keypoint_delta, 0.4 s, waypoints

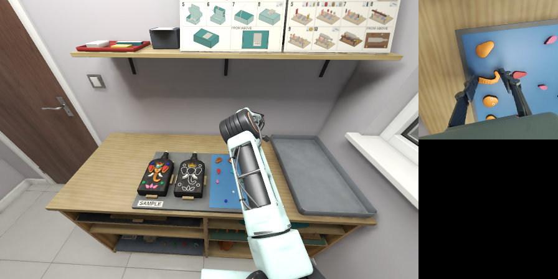R 224 686 644, -1 100 0, 12 0 -99, 61. Base. Camera 733, 0 64 77, 100 0 0

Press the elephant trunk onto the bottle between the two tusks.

R458468479498501492502500504
